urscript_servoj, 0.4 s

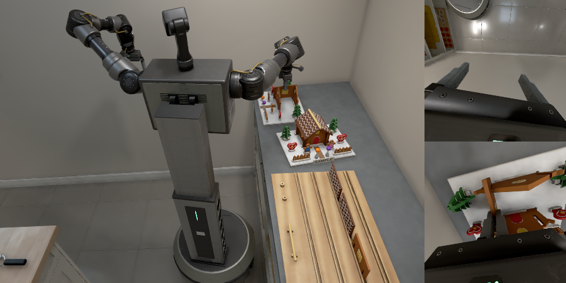R joints 90 29 -122 51 -64 19 14, 644 -403 111, 1 -1 -100, -97 -23 -1, 6. L joints -31 130 24 114 -63 25 139, 441 454 332, 0 0 -100, 0 100 0, 110. Torso joints 907. Base. Camera -1019 -387 1189, 71 21 -67, 20 -98 -10
servoj([1.5721, 0.4991, -2.1223, 0.8920, -1.1221, 0.3241, 0.2420]) # right
rq_move(241) # right
servoj([-0.5459, 2.2702, 0.4182, 1.9859, -1.0983, 0.4318, 2.4274]) # left
rq_move(0) # left
set_torso([0.907])
set_base([0.000, 0.000, 0.0000])

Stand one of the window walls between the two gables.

servoj([1.5511, 0.4934, -2.1219, 0.8777, -1.1069, 0.3202, 0.2404]) # right
rq_move(246) # right
